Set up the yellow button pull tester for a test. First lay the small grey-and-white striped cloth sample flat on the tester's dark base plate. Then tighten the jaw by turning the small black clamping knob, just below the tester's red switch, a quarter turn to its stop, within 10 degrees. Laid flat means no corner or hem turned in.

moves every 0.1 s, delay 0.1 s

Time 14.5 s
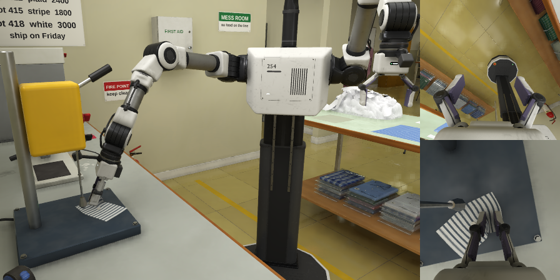C516 R406615486462591485464500593026e456508540 L612538462500600500402500522096e628445530

R499502508500500500509
R499502508
R499502507500500500509
R499503507
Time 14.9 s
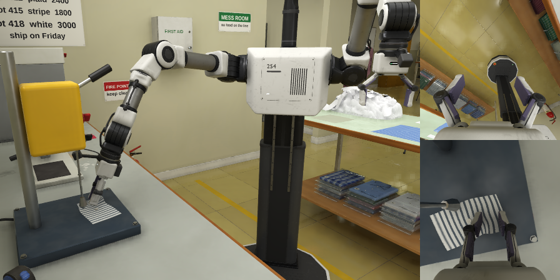C516 R405615488462591485463500593043e455507542 L612538462500600500402500522096e628445530

R499502506
R500501505
hold
hold
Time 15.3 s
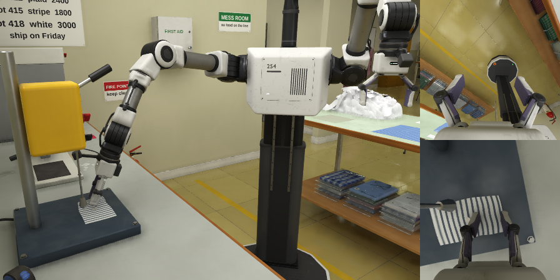C516 R405615489462591485463500593044e454507542 L612538462500600500402500522096e628445530

R504491503500499499500
R507483504499498498500
R509480501495493496500
R511484499492488494500
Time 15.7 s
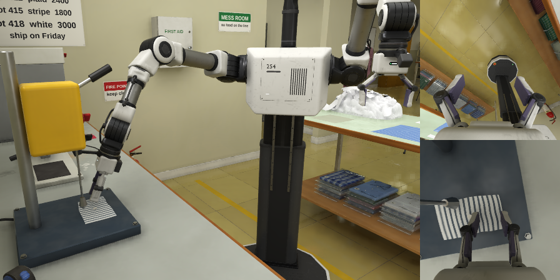C516 R406611489465592480459504591044e452501546 L612538462500600500402500522096e628445530

R511487497490486493500
R511488496489486494500
R512488496487486497500
R514487495486486499495
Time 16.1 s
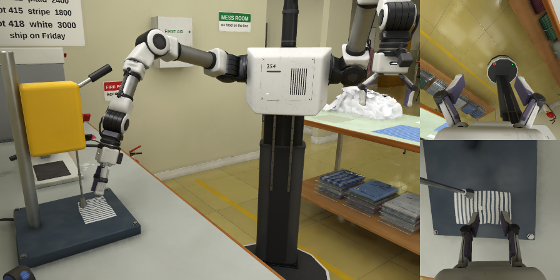C516 R410606487478589461443521580044e447497553 L612537462500600500402500522096e628445530

R514488496487489501500
R510489499490493504500
R509490501492495505500e496496507 Le499502497
R511488501492496507497
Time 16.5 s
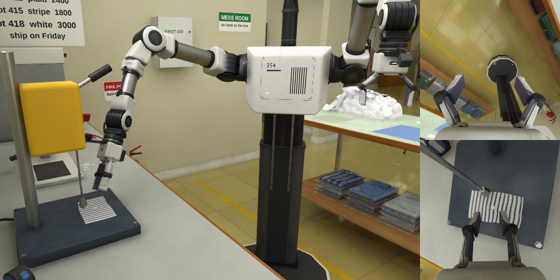C516 R413602485480582446433529569039e444494557 L612537462500600500402500522096e628443530

R512486500492496512500
R511479499493497516497
R509479501495498518500
R507480502498500519500
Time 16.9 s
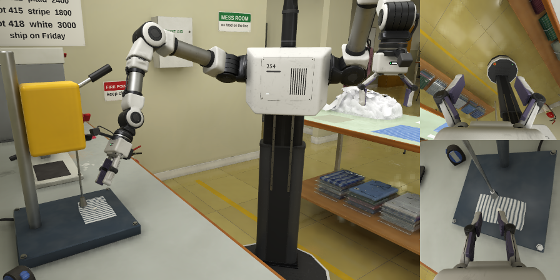C516 R417596484467571438425521563033e445490560 L612537463500600500402500522096e628445530

R506480502500501519500
R506480502501501519500
R505480502502501519500
R505480503502501520497
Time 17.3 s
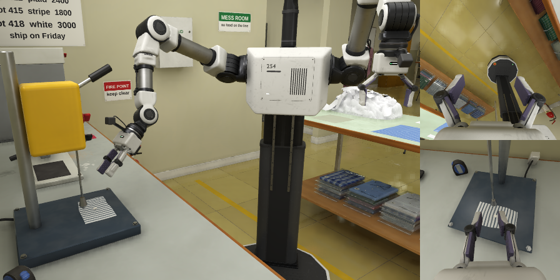C516 R419588485448560439423500564033e449486556 L612538462500600500402500522096e628445530

R505480503502501520500
R505480502503501519500
R505481500503501519500
R504481500503501519500
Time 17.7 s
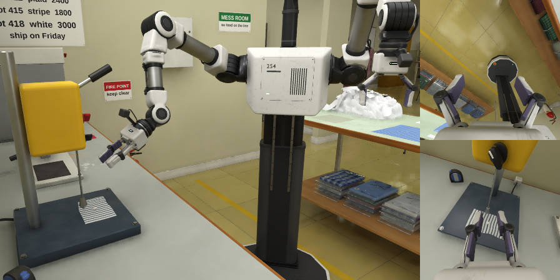C516 R421580486433546441427476564030e456483551 L612538462500600500402500522096e628445530

R504482500503501519500
R504481499503501519500
R504481498503501520500
R504481498503501520500
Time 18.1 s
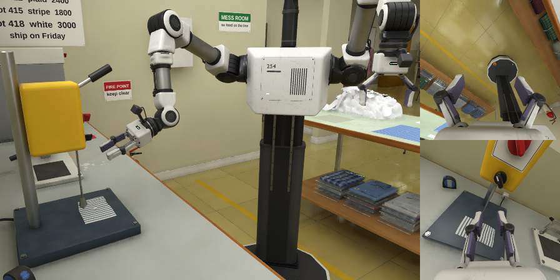C516 R422573485423529444437455563030e463483544 L612538462500600500402500522096e628445530

R504482498503501519500
R504481498503501519500
R505482498503501519500
R505484498503501517500
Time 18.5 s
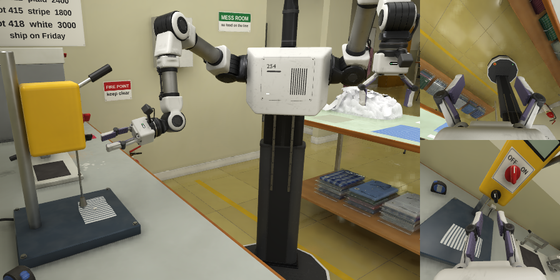C516 R423566484417511446452437561030e468485539 L612538462500600500402500522096e628445530

R504487498502501513500
R503491499501501509500
R502495500500501505500
hold
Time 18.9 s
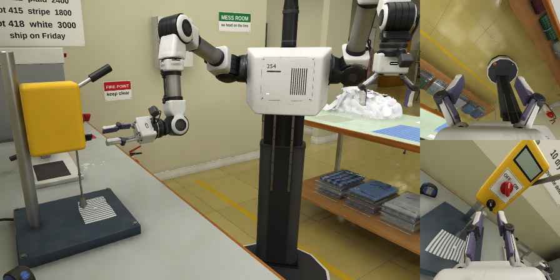C516 R424562483415500447462430560030e471487536 L612538462500600500402500522096e628445530

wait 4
R500499501
hold
hold
hold
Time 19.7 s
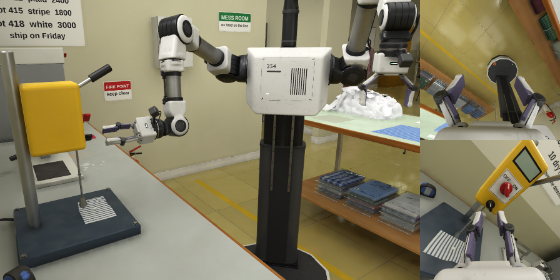C516 R424562483415500447462430560030e470487536 L612538462500600500402500522096e628445530

R493498497500499500497
R486497492501499500495
R481497489
R480497488
R484497490
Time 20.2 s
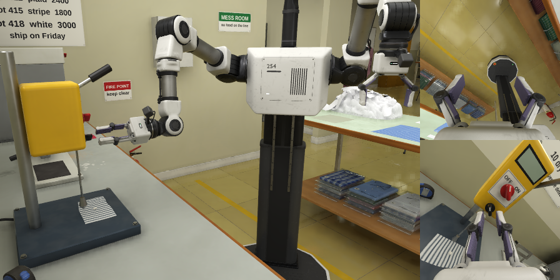C516 R417562479415500447462429560025e467488538 L612538462500600500402500522096e628445530

R490498493
R496498497
hold
R501498501
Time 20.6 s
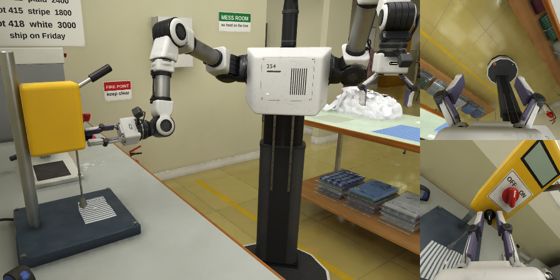C516 R413561476416500446462429559025e466489539 L612538462500600500402500522096e628445530

hold
hold
R501499501500500501483
hold
hold
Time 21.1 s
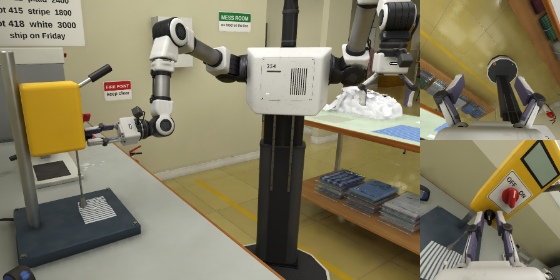C516 R413561476416500446462429559020e465490539 L612538462500600500402500522096e628445530

hold
R501498502
R501498502500500500500
R501498502495500497497
R501498502485500491504
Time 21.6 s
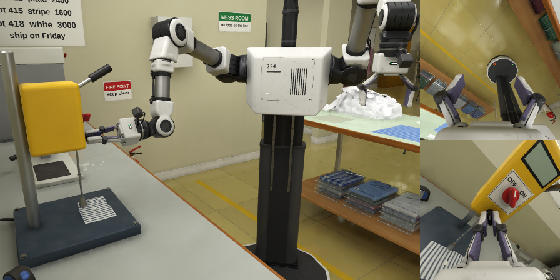C516 R413561476416500446462430560009e465489539 L612538462500600500402500522096e628444531

R501498502473500483500
R501498502463500477500
R501498502457500473500
R501498501455500472500
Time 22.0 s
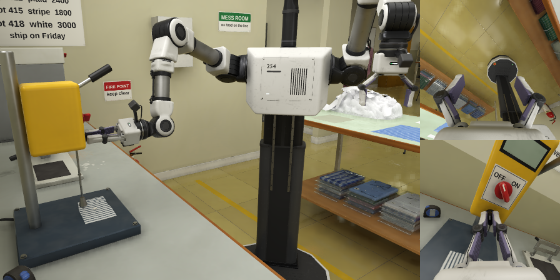C516 R413561476416500446448471581009e465490539 L612538462500600500402500522096e628444531

R501498501455500471500
R501498501457500472500
R501498501463500476500
R501498501471500482500
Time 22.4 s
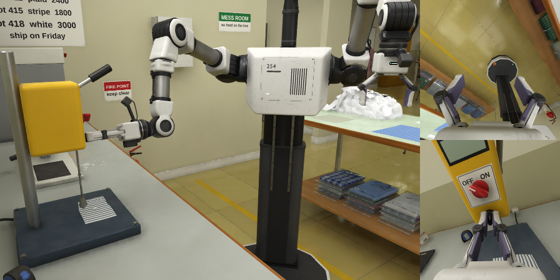C516 R413561476416500446451543576009e465490539 L612538462500600500402500522096e628444530

R501498501480500487500
R501498501487500492500
R502498501492500495500
R502498501495500497500
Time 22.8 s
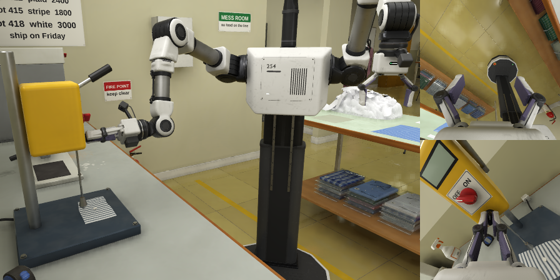C516 R413561476416500446461569561009e465490539 L612538462500600500402500522096e628445530

R502498501497500499500
hold
hold
R502498501499500500517
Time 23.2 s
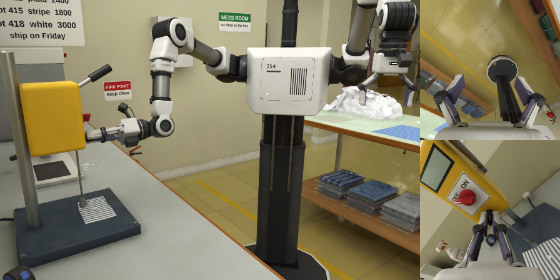C516 R413561476416500446462571560009e465490539 L612538462500600500402500522096e628445530

R502498501500500501500
R503499502
R506499505
R515499510
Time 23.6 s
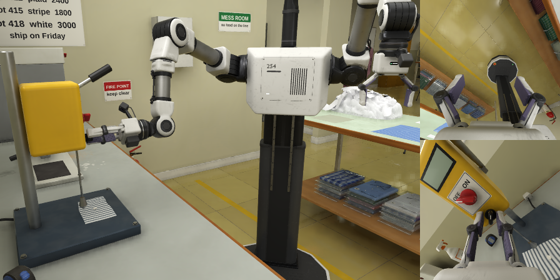C516 R414561477416500446462570560026e466489538 L612538462500600500402500522096e628445530

R524499516500500500514
R534498522
R541498526500500500523
R538498524
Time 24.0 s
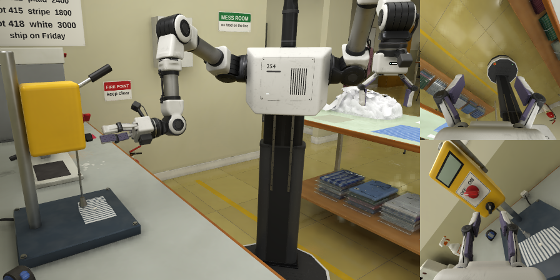C516 R426561485416500446462571560052e471485537 L612538462500600500402500522096e628445530

R530499519
R516499511
hold
hold
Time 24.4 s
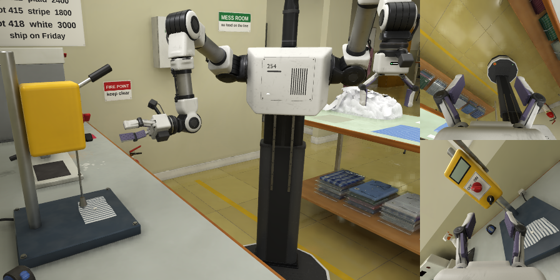C516 R434561490416500446462570560060e476484534 L612538462500600500402500522096e628445530

R501499501
hold
hold
hold
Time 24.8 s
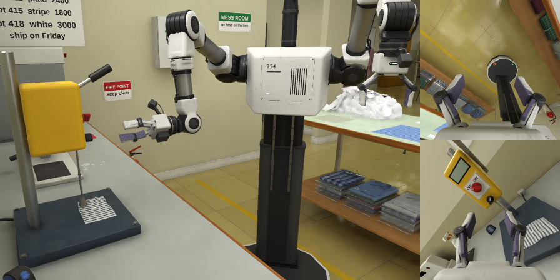C516 R434561490416500446462570560060e477484534 L612538462500600500402500522096e628445530

hold
hold
R501500501
hold
hold
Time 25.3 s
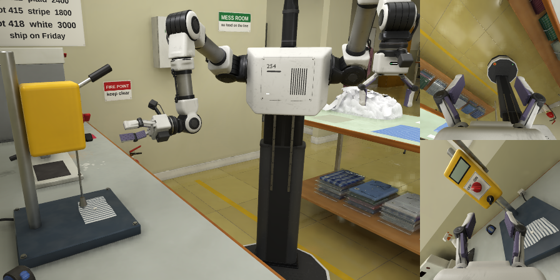C516 R435561489416500446462571560060e477484534 L612538462500600500402500522096e628445530

hold
hold
hold
hold
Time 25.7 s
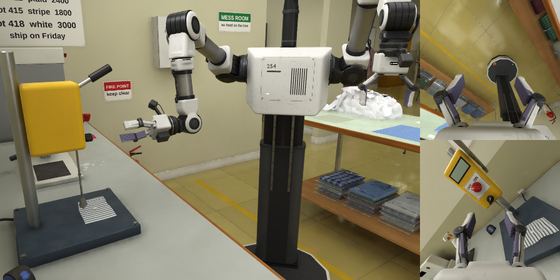C516 R435561489416500446462570560060e477484534 L612538462500600500402500522096e628445530

hold
hold
hold
hold
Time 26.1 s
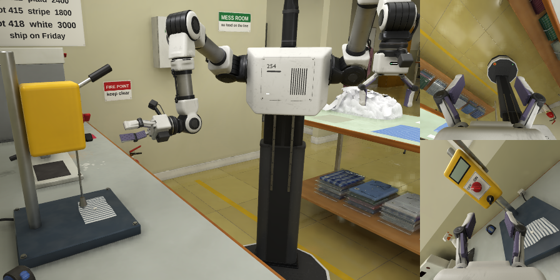C516 R435561489416500446462570560060e477484534 L612538462500600500402500522096e628445530

done
